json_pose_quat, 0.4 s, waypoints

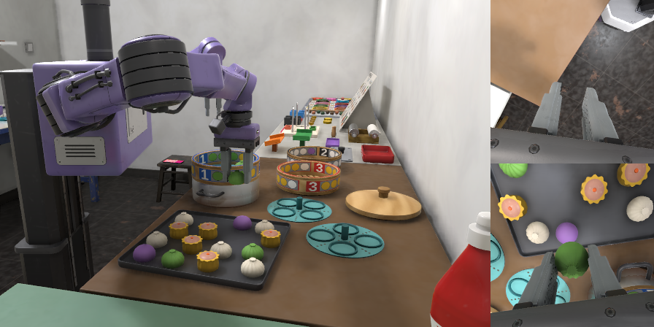R 384 -126 1022, 1 -1 -100, -96 28 -1, 40. L 293 410 1093, 0 1 -100, -99 -15 0, 29. Base. Camera 396 -1025 1303, 1 96 -27, 100 -1 0
{"right": {"position": [0.384, -0.126, 1.022], "rotation": [0.000, -0.599, 0.800, -0.004], "gripper": 0.040}, "left": {"position": [0.293, 0.410, 1.093], "rotation": [0.003, -0.758, 0.652, 0.002], "gripper": 0.029}, "base": [0.000, 0.000, 0.000]}

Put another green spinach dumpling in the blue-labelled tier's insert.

{"right": {"position": [0.375, -0.018, 1.051], "rotation": [0.001, -0.698, 0.716, -0.001], "gripper": 0.035}, "left": {"position": [0.293, 0.411, 1.093]}}
